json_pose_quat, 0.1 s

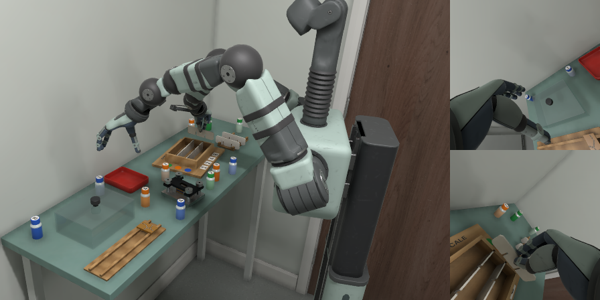R 435 -520 110, -3 -13 -99, -23 -96 13, 0, tips 13 32 105, 20 43 106, 5 43 106, -8 36 48. L 561 30 271, 0 0 -100, -100 0 0, 81, tips 13 10 103, 18 -89 104, 3 -89 105, -11 -90 102. Base. Camera 157 1059 825, 10 -89 -45, -99 -15 8
{"right": {"position": [0.435, -0.520, 0.110], "rotation": [0.065, 0.991, -0.116, -0.009], "gripper": 0.000, "thumb": [0.013, 0.032, 0.105], "index": [0.020, 0.043, 0.106], "middle": [0.005, 0.043, 0.106], "ring": [-0.008, 0.036, 0.048]}, "left": {"position": [0.561, 0.030, 0.271], "rotation": [0.000, -0.707, 0.707, 0.001], "gripper": 0.081, "thumb": [0.013, 0.010, 0.103], "index": [0.018, -0.089, 0.104], "middle": [0.003, -0.089, 0.105], "ring": [-0.011, -0.090, 0.102]}, "base": [0.000, 0.000, 0.000]}

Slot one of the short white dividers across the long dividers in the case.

{"right": {"position": [0.451, -0.498, 0.100], "rotation": [0.065, 0.992, -0.110, -0.011], "thumb": [0.014, 0.042, 0.100], "index": [0.019, 0.038, 0.104], "middle": [0.005, 0.037, 0.103], "ring": [-0.008, 0.035, 0.048]}, "left": {"position": [0.561, 0.029, 0.271], "rotation": [0.000, -0.707, 0.707, 0.002]}}
